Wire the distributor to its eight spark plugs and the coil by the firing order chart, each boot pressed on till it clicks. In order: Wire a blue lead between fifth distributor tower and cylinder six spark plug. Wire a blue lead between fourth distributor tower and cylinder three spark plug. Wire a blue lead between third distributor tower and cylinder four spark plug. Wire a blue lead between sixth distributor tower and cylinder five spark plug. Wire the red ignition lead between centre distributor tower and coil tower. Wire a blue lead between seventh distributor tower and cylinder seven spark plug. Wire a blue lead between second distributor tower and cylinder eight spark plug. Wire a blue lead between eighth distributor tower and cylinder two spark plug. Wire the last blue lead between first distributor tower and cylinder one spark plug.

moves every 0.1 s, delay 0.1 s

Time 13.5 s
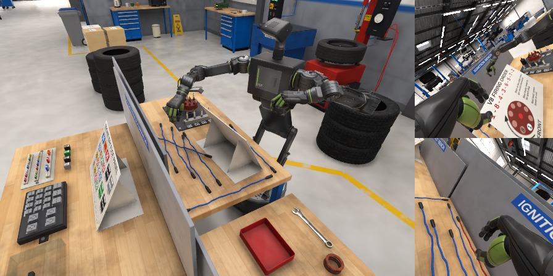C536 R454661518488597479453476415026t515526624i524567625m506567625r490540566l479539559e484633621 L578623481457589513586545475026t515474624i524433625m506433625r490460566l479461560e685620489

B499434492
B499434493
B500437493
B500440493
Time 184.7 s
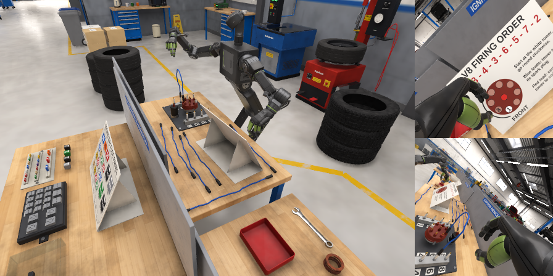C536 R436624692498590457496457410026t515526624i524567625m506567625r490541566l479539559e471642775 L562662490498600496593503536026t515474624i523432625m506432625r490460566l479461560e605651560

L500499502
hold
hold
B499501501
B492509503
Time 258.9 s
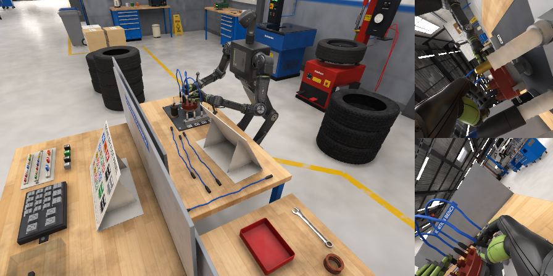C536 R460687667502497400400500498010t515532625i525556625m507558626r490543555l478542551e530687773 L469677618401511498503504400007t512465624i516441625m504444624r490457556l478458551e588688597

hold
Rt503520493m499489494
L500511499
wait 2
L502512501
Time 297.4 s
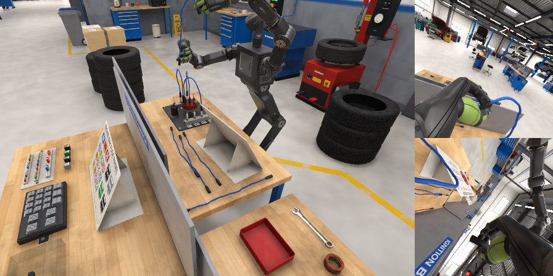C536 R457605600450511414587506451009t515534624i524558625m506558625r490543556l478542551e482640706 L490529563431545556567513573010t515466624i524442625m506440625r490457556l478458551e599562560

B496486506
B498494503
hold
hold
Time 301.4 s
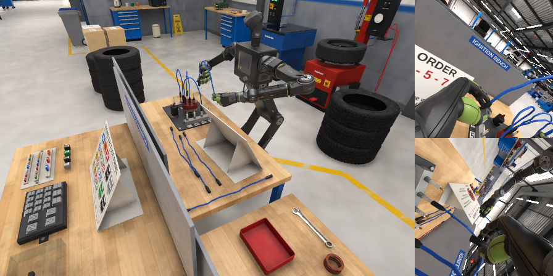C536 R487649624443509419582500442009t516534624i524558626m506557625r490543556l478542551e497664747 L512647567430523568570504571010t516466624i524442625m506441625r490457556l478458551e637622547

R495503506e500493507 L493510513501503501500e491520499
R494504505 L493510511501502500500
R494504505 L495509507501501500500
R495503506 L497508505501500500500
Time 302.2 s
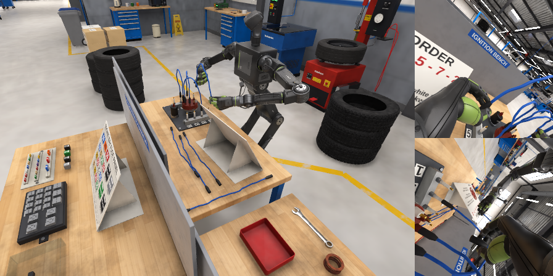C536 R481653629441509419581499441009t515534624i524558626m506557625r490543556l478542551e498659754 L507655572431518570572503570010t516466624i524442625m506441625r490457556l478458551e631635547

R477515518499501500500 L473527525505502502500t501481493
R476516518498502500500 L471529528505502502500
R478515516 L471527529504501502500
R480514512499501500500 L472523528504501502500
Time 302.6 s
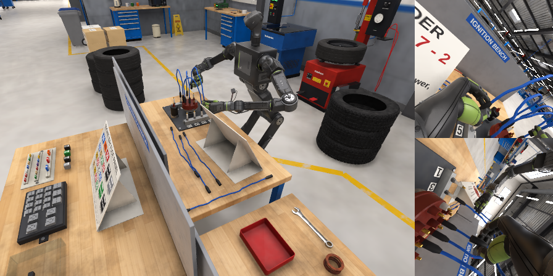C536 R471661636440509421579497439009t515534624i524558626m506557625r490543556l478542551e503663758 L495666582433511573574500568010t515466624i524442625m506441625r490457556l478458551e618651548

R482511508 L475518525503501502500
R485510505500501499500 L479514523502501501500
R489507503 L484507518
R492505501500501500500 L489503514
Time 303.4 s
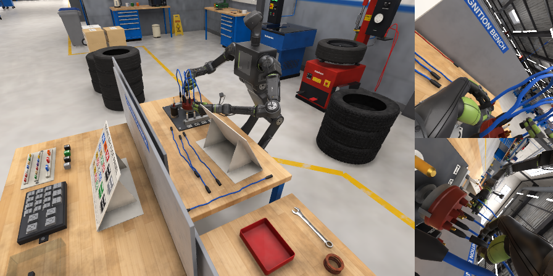C536 R459668639438508422578496438009t515534624i524558626m506557625r490543556l478542551e507670755 L479676598434506575575499566010t515466624i524442625m506441625r490457556l478458551e600664554

hold
R500505500500500498500 L499500503501501504500
R500512500501500496500 L498507499501500506500e509539529
R500517501501500496500 L499516495500498504500e506528522
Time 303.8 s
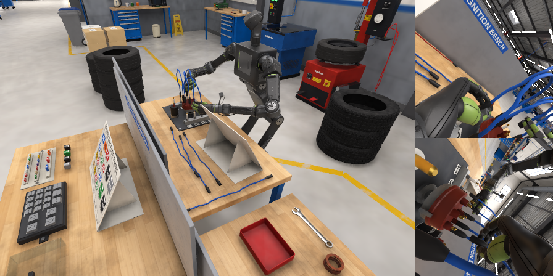C536 R459669639438509422578495438009t516534624i524558626m506557625r490543556l478542551e507670755 L479675599434504575575501566010t515466624i524442625m506441625r490457556l478458551e600667556

R500516501501500496500 L500513496500499503500e498506506
R500511500 L500506500500501503500e495497498
R500506500 L501503501
hold
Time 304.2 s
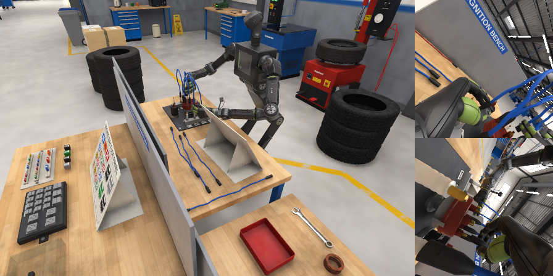C536 R459676639439514422578492438009t516534624i524558626m506557625r490543556l478542551e508672754 L478681597433500575575504566010t515466624i524442625m506441625r490457556l478458551e601673561

R501500501
L501499500
hold
hold
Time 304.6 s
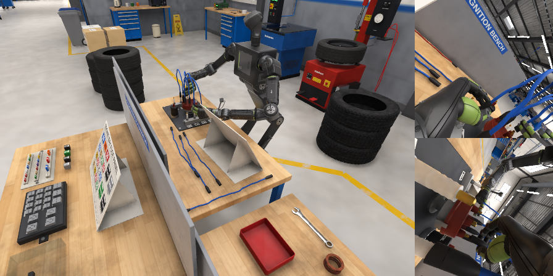C536 R459677639439514422578492438009t516534624i524558626m506557625r490543556l478542551e509673754 L478681597434500575575504566010t515466624i524442625m506441625r490457556l478458551e600673561

hold
hold
hold
R501498499t501519493m500492496
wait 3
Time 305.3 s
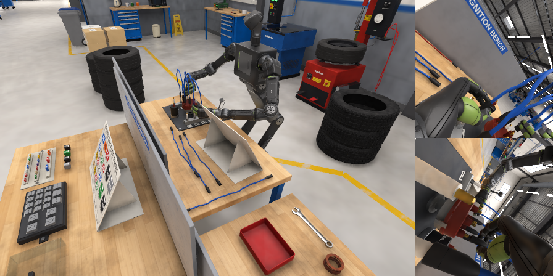C536 R459677639439514422578492438009t516534624i524558626m506557625r490543556l478542551e508673753 L478681597434500575575504566010t515466624i524442625m506441625r490457556l478458551e600673561

R502500501502500501500 L501500500
R502500501503500501500 L502501500
R501500501 L502502500
R501501500501500500500 L501502500
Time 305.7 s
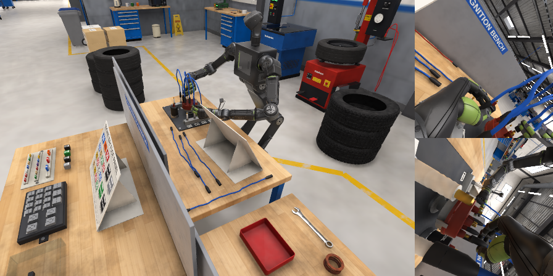C536 R459677639439515422578494437009t516534624i524558626m506557625r490543556l478542551e508671754 L478682597434500575575504566010t515466624i524442625m506441625r490457556l478458551e600672561

R501502500 L500502500
R501503501 L501502500
R501503501 L501502501
R501502500 L501503501499500500500
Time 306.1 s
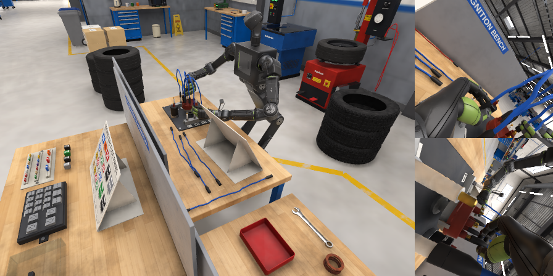C536 R459679639439516423578495437009t516534624i524558626m506557625r490543556l478542551e508672754 L478683597434500575575504566010t515466624i524442625m506441625r490457556l478458551e600672561

R501501500
R501501500
hold
hold
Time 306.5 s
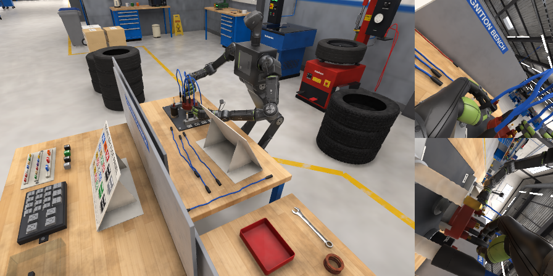C536 R459679639439516423578495437009t515534624i524558626m506557625r490543556l478542551e508672754 L478684597433500575575505566010t515466624i524442625m506441625r490457556l478458551e600672561

R501501500t504523491i497488496m499489495
R500502501501500501500t506534483i496483492m499484491 Lt500482493
Rt506537481i496481491m499483490
Rt506537481i496480491m497481490
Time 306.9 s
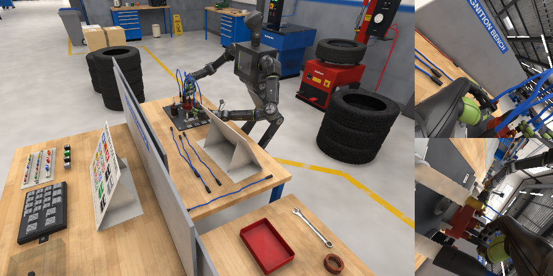C536 R459680639439515423578496437008t516535624i523558625m509557625r490543556l478542551e508672754 L478684597433500575575505566010t515466624i524442625m506441625r490457556l478458551e600672561

R500504501
R500505501t506536481m503484491
R500507500
R500508500
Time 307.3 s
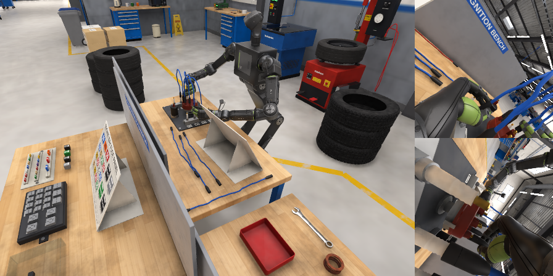C536 R458681640438515423578496437006t514536624i516558625m504555624r490543556l478542551e508672754 L478684597433500575575505566010t515466624i524442625m506441625r490457556l478458551e599672561

R500509501t506528485m501491495
R500511502t506526486
R501511502
R501511503501500499500t504528485i502482492m498491495
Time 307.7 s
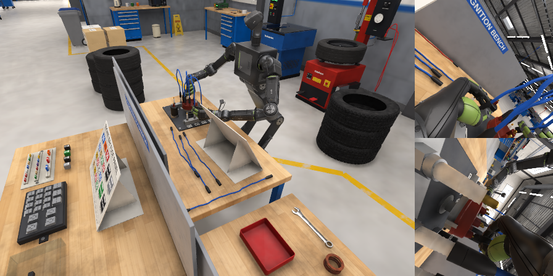C536 R457681639438514423578496437000t515544621i518555624m507548621r490543556l478542551e509674752 L479684597433500575575505566010t514466624i524442625m506440625r490457556l478458551e599672561

hold
hold
Ri502482492m498490494 L500502501t503472488i497515493m499514493l500500501
Lt504464482i496519491m499518490
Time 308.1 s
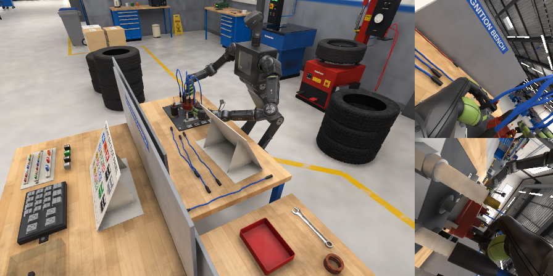C536 R457682639438514423578495437000t515544621i518555624m507548621r490543556l478542551e509674752 L479684597433500575575505566010t514466624i524442625m506441625r490457556l478458551e599672561

L500503501
Li498520491m497518491
L501506501t505463482i499519492m495517492l501500500
L501508502
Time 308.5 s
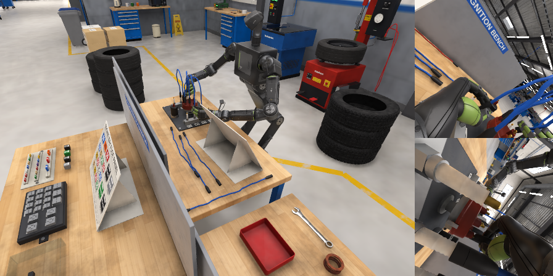C536 R457682639438514423578495437000t515544621i517555624m506548621r490543556l478542551e509674752 L479684597433500575575505566008t515466624i526443625m506441625r490457556l478458551e599672561

L501510503t505462481m501519490
L502512505
L504514505i502523490
L505514506
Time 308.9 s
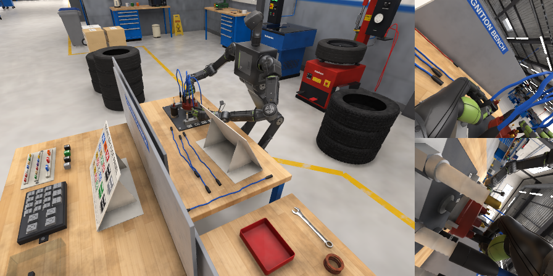C536 R457682639438515423578495437000t515545621i517555624m506548621r490543556l478542551e509674752 L478686597433499574574506567008t519462624i517438626m500441625r490457556l478458551e599672561

L504512506
L504511506t498467482i498527489
Lt499467482i498526490
hold
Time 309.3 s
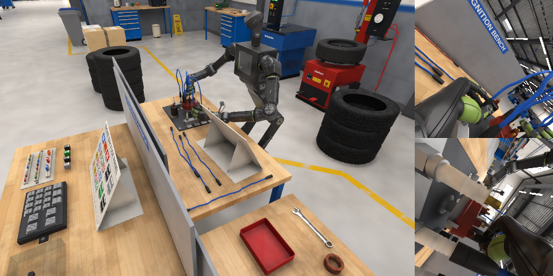C536 R457682639438515423578495437000t515545621i517555624m506548621r490543556l478542551e509674752 L478687597433499574574507567008t522462623i523437627m500441626r490457556l478458551e598672561

hold
L506511506
hold
L508511507
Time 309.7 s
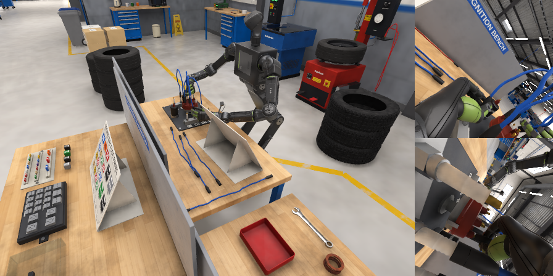C536 R457682639438515423578495437000t515545621i517555624m506548621r490543556l478542551e509674752 L478687597433499574574507567005t523457622i515435627m499440626r490457556l478458551e598672561

L508511508
L508511508
hold
L507511508
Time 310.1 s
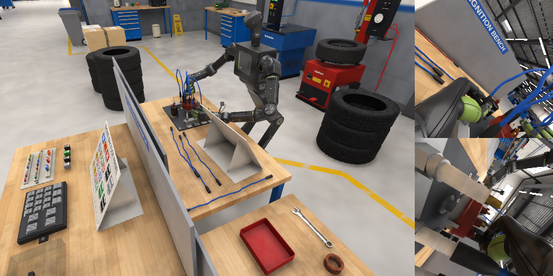C536 R457682639438515423578495437000t515545621i517555624m506548621r490543556l478542551e509674752 L479687597432499574573508567005t523457622i515434627m499439626r490457556l478458551e599673561

hold
hold
hold
hold
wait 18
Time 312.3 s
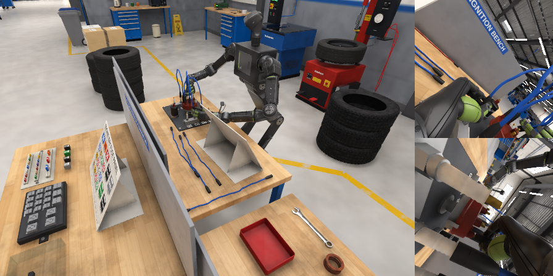C536 R457682639438515423578495437000t515545621i517555624m506548621r490543556l478542551e509674752 L479687597432499574573508567005t523456622i515434627m499439626r490457556l478458551e599673561

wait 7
L506512507498502499500
L505513507496502501500
L505513507495502502500
L505513507495501503500
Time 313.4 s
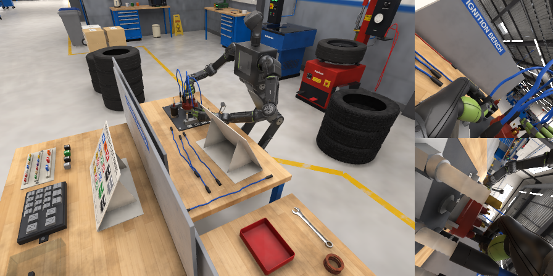C536 R457682639438515423578495437000t515545621i517555624m506548621r490543556l478542551e509674752 L479687597433498574573513567005t524456622i515434627m499439626r490457556l478458551e598672561

L504514507494501503500
L504514507494502502500
L504513507497502500500
L505512506499501498500
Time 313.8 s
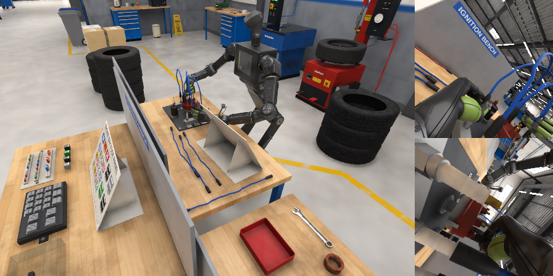C536 R457682639438515423578495437000t515545621i517555624m506548621r490543556l478542551e509674752 L479688597433498574572525565002t526454621i515433627m499440626r490457556l478458551e596672561

L505512506t495476486i505530489
hold
hold
hold
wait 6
